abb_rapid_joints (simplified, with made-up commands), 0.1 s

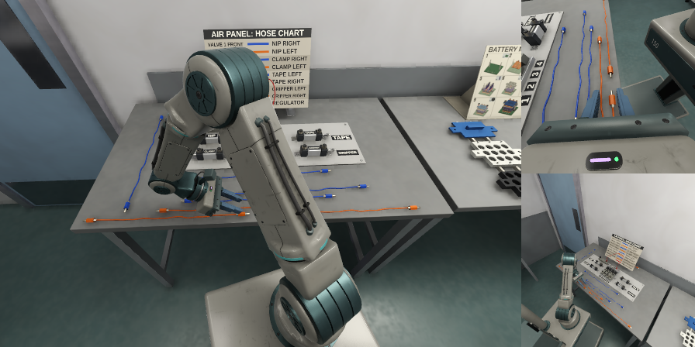R joints -16 37 23 118 -41 80 -8, 380 82 55, -19 -75 -63, -97 26 -1, 30. Torso joints 500. Base. Camera -3 127 657, 61 -19 -77, -30 -96 0
MoveAbsJ [-15.6,36.8,23.0,118.3,-40.9,79.8,-7.6], v10, fine, tool0;
g_MoveTo 30.3;
Set_torso [499.6];
Set_base [0.0,0.0,0.0];

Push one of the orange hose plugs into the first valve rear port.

MoveAbsJ [-16.3,39.0,22.4,119.1,-41.7,77.8,-5.5], v100, fine, tool0;
g_MoveTo 23.4;
